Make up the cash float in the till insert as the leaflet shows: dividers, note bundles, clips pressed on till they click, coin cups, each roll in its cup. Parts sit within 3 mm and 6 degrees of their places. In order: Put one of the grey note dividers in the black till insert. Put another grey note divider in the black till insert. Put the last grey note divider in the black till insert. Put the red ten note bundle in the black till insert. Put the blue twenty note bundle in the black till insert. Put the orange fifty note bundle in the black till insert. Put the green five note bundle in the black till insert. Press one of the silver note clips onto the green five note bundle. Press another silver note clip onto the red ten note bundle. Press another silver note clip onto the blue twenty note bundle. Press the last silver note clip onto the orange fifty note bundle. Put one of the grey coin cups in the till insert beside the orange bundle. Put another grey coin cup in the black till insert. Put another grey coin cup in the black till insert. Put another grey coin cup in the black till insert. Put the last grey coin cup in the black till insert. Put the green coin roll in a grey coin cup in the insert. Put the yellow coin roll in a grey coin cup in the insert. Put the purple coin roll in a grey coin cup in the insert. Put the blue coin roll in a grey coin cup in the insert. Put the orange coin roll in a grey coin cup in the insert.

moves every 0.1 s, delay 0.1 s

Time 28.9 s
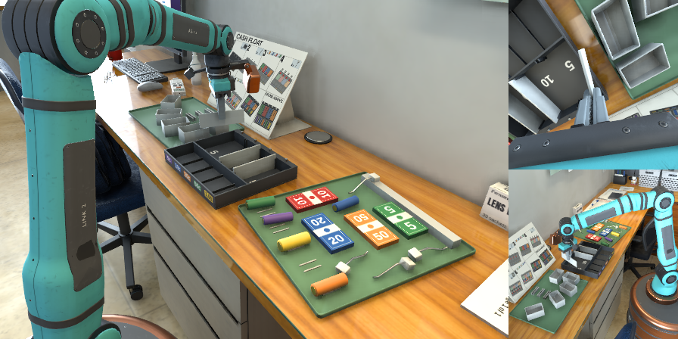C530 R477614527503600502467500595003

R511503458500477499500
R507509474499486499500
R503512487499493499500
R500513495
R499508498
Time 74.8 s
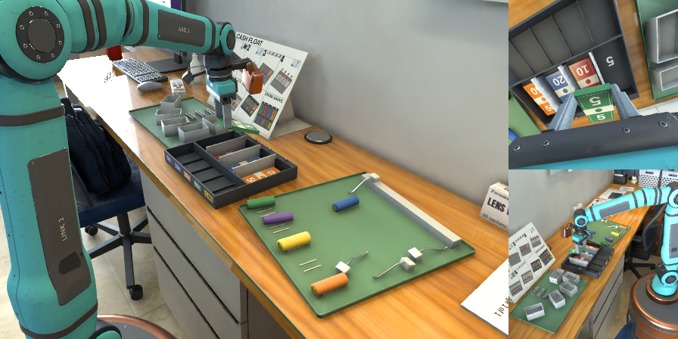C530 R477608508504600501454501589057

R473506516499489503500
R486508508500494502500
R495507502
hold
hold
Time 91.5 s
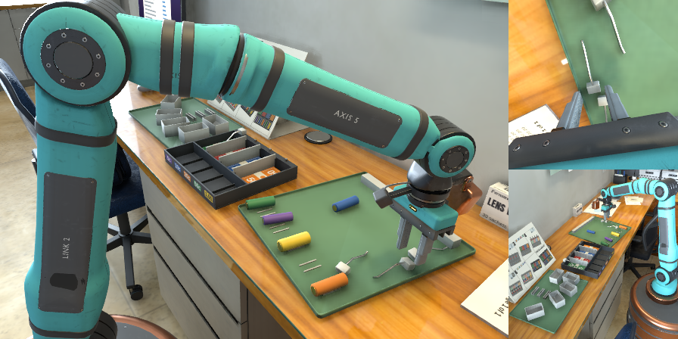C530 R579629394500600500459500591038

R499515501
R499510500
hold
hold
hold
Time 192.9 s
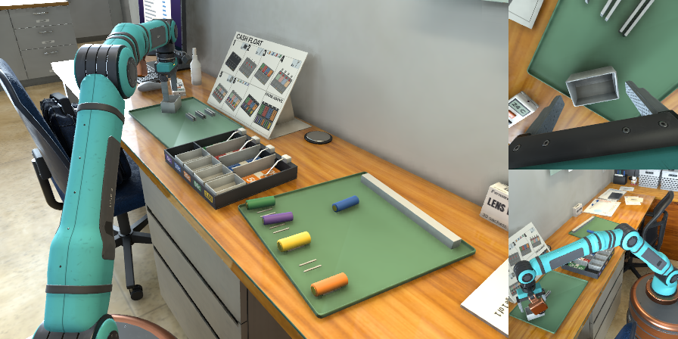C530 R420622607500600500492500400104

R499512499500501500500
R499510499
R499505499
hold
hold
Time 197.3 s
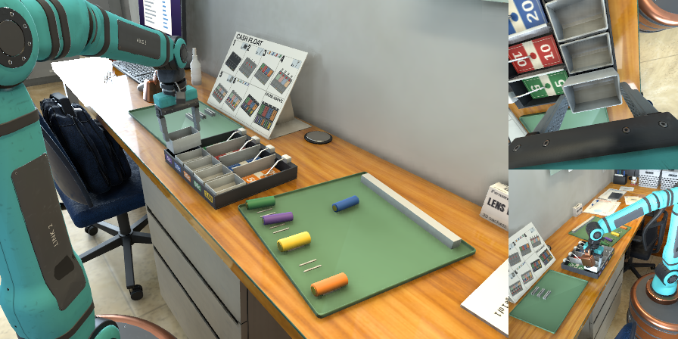C530 R450616503506600504419507442087

R498504497
R499504499499500502500
R500507500497500504500
R501513502497500505500
R500517501497500504500
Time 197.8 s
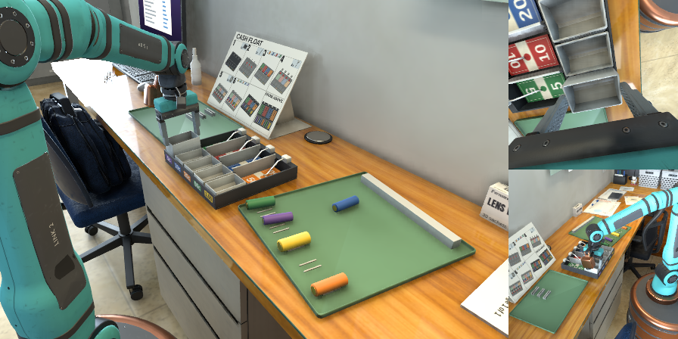C530 R449620503504600503419505442087

R499516500
R499513500
R499508500
R500505499
R500502499
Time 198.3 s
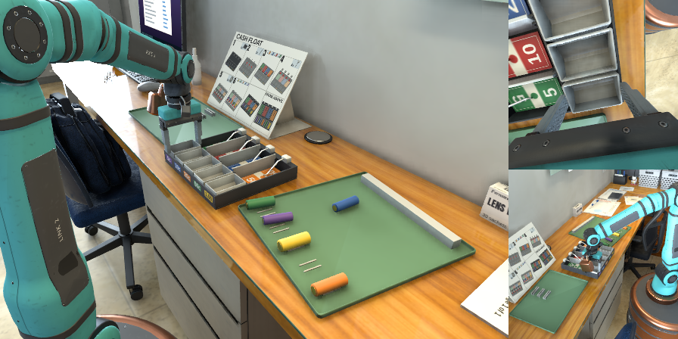C530 R450627503500600500419500442087

hold
hold
hold
R499500499500500500514
R499500499500500500510
hold
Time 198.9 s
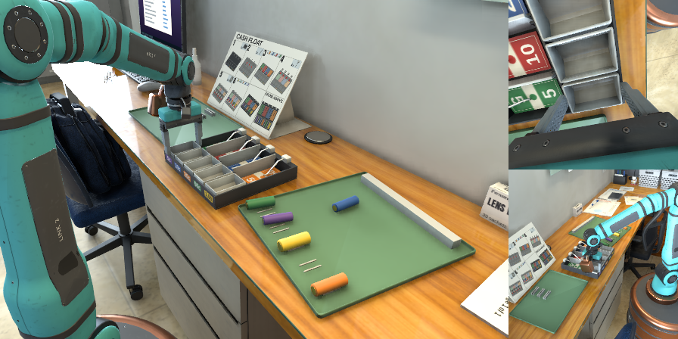C530 R450627503500600500419500442097

hold
R500497499
R500490499
R501483498500501500500
R505476494501505499500
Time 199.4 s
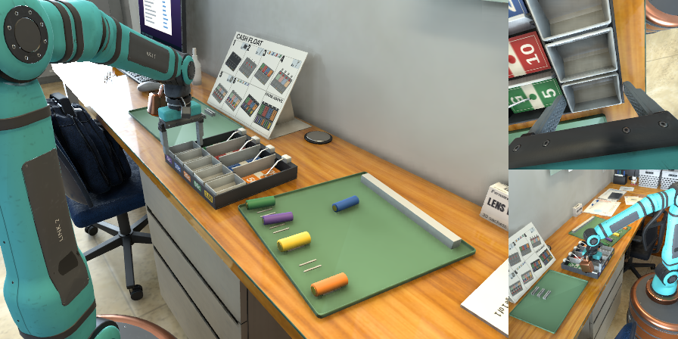C530 R450626503500600500419500442097

R510475487500511499500
R522481475500523500500
R534490462500534500460
R545497451500543500460
R549498446500548499460
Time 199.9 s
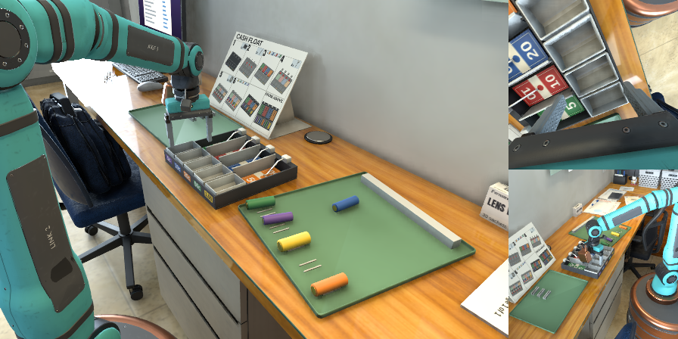C530 R459619494500600500405500470085

R551499443500550499463
R552499443500551499500
R552499443499551499500
R552498443499551499500
R552499443499551499500
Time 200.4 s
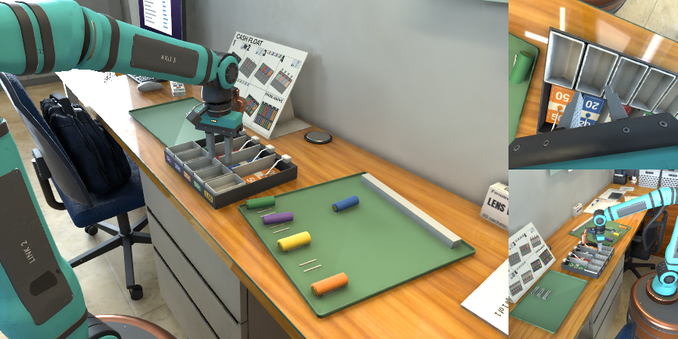C530 R482619469499600500411499546037

R551499444499549499500
R546501449499545499500
R539503457499538499500
R527506469499527499500
R517508481499517499500
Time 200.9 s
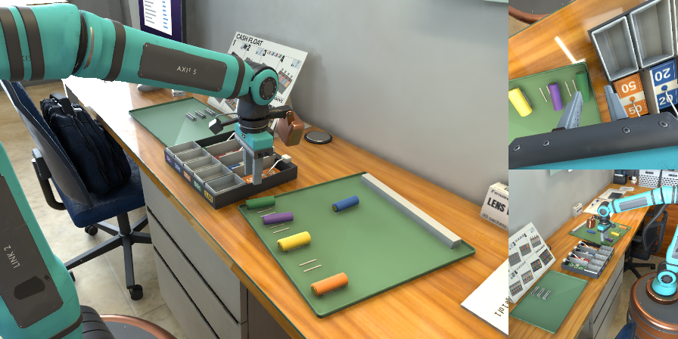C530 R503619447499600500461499592037

R508507491
R503504496
hold
hold
hold
hold
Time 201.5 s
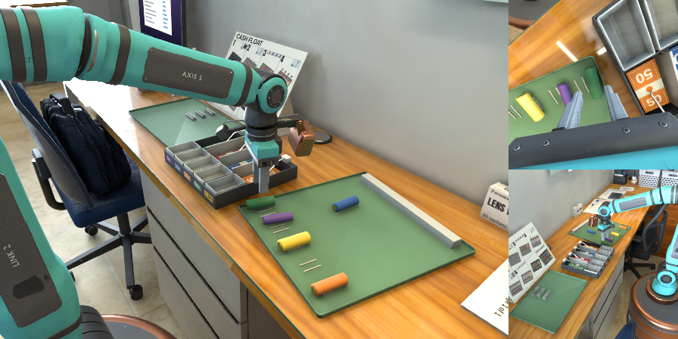C530 R506622444500600500471500596037

hold
hold
R499499500
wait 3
R500503499
R500508499501500500500
R500516499
R500521500
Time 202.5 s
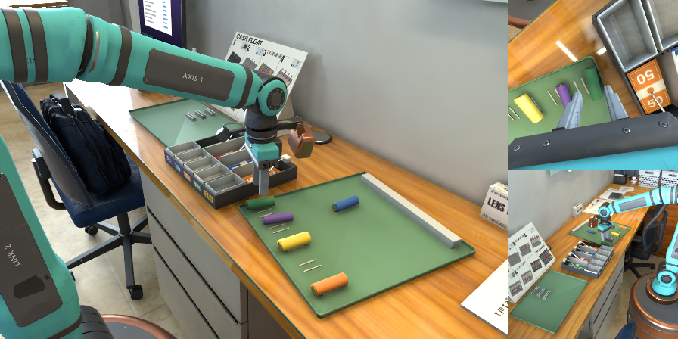C530 R506624444500600500471500596037

R499524500
R499522500
R499515499
R499509499
hold
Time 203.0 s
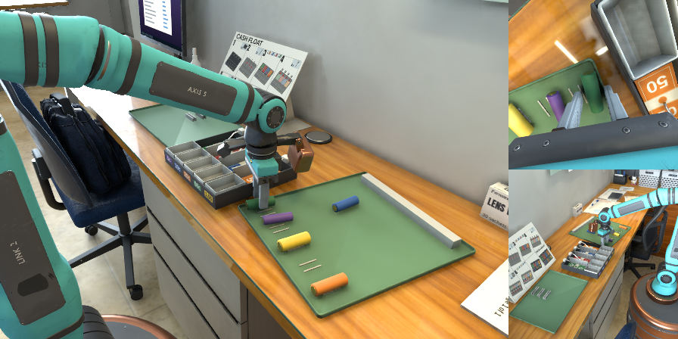C530 R506633444500600500471500596037

R500501500
hold
hold
R499499499
hold
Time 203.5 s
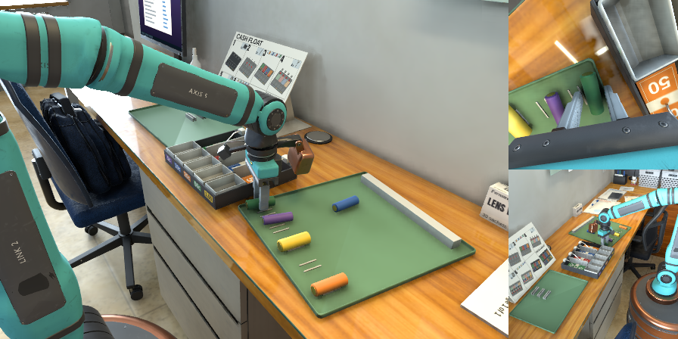C530 R506634444500600500471500596037

hold
R500499500500500500463
hold
hold
R499498499
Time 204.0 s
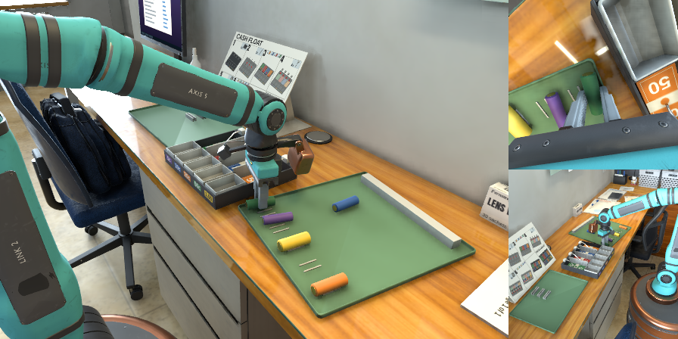C530 R506634444500600500471500596024

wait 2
R499494499
R499485500
R499473500
R499462500
R494460503500498500500
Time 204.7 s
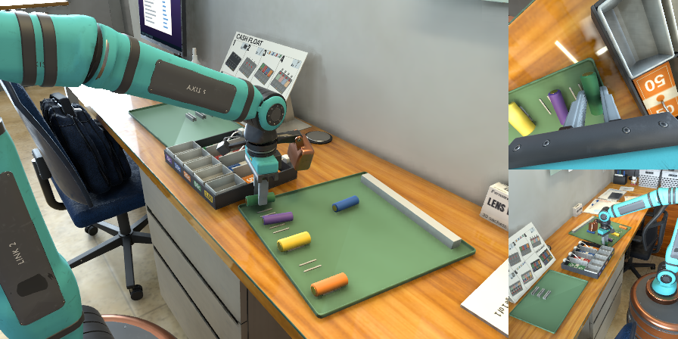C530 R506630444500600500471500596024

R486468510500495500500
R471481522500491500500
R456491534500487500500
R445496541500484500500
R442498543501483500500
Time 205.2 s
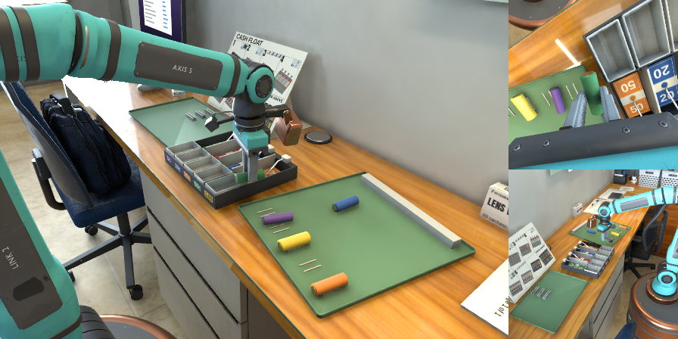C530 R497618451500600500462500592024

R448500539501484501500
R460503530501488501500
R474506519501492501500
R486510509
R494509503
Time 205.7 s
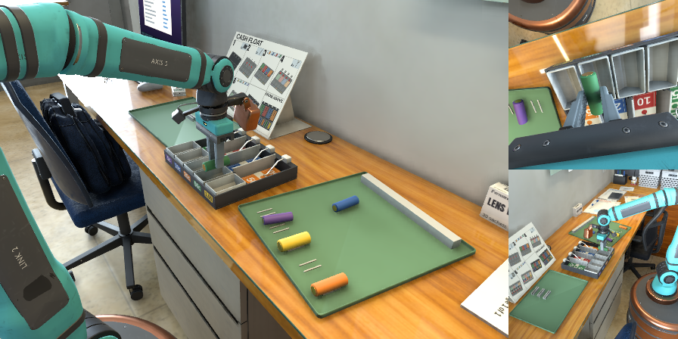C530 R477619466500600500443500582024

hold
R499501499500500500500
hold
hold
R499504499
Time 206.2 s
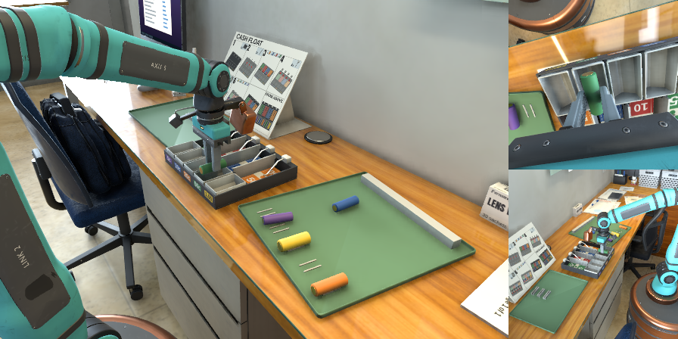C530 R475622467500600500442500581024

R499510500
R499518500
R499521500
R499518499
R499512499
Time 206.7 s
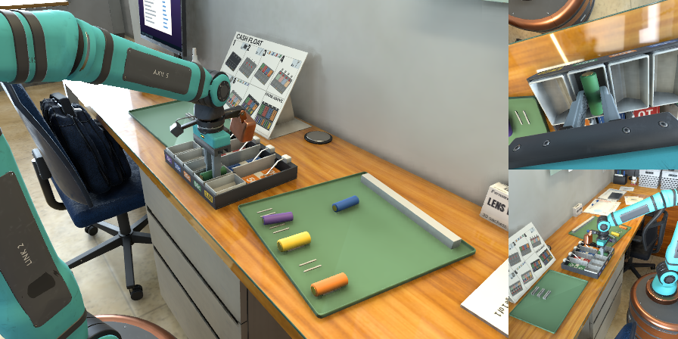C530 R475629468500600500442500581024

R500505499
R500501499
hold
hold
hold
R499498499500499500514
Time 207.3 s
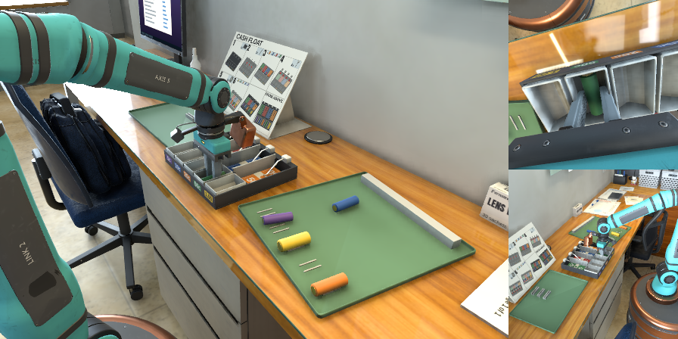C530 R475632468500600500442500581024

R499498499500499500503
R499498499500500500500
hold
R500495500
R500487500
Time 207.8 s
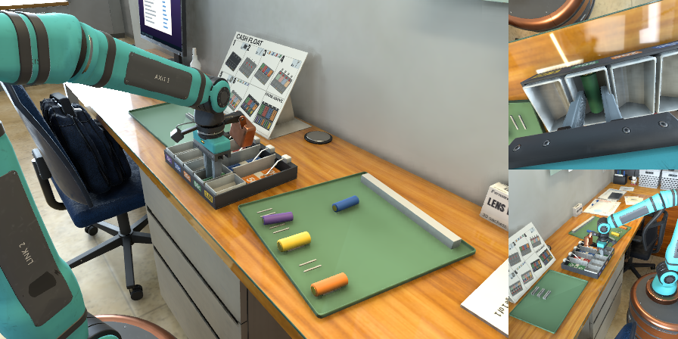C530 R475631467500600500442500581027

R500477499
R501468497
R507469489
R516476478500502500500
R528487464500503500500
